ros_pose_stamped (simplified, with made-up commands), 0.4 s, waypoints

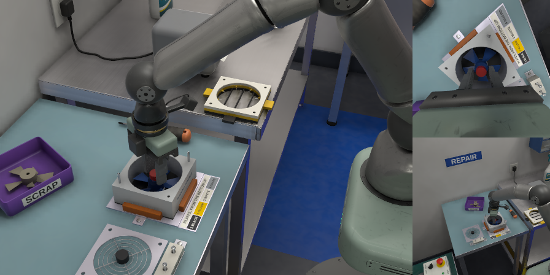R 529 220 855, 0 0 -100, -84 54 0, 35. Base. Camera 191 894 1586, 24 -72 -65, -95 -32 0
pose: {position: {x: 0.5294, y: 0.2201, z: 0.8550}, orientation: {x: 0.479, y: -0.878, z: 0.000, w: 0.000}}
gripper: {position: 0.0351}
base: {forward: 0.0000, left: 0.0000, turn_left: 0.000}

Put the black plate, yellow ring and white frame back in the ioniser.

pose: {position: {x: 0.5242, y: 0.2034, z: 0.9010}, orientation: {x: 0.493, y: -0.870, z: 0.000, w: 0.000}}
